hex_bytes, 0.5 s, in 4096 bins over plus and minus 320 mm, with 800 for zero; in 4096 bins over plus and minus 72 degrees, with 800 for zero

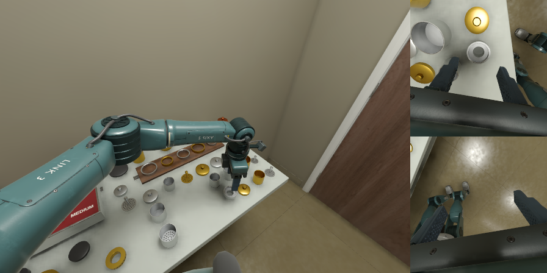R 433 186 197, 0 100 0, 99 0 -11, 110. L 97 469 369, 0 100 0, 7 0 -100, 64. Base. Camera 570, 0 60 80, 100 0 0

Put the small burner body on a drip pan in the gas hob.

8008008008008008000007FE7FB9748008008006B9800800800
